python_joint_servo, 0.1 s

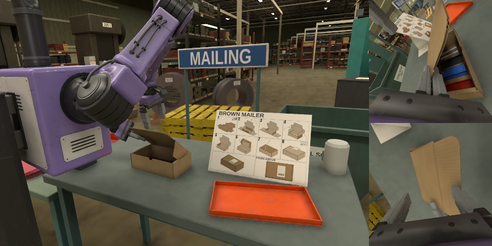R joints 136 12 50 107 -41 -64 -3, 459 -20 224, 17 1 -99, -98 -4 -17, 94. L joints 79 64 69 119 8 -6 8, 468 70 132, 38 -85 -36, -65 3 -76, 7. Torso joints 833. Base. Camera -247 -694 476, 78 57 -27, 58 -81 -4
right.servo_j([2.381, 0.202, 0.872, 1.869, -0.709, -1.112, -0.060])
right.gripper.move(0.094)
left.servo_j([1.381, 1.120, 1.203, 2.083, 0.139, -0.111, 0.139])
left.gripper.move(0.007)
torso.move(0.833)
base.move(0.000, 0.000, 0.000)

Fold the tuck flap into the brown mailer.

right.servo_j([2.353, 0.187, 0.843, 1.902, -0.781, -1.039, -0.056])
left.servo_j([1.364, 1.125, 1.219, 2.081, 0.142, -0.120, 0.134])
left.gripper.move(0.000)
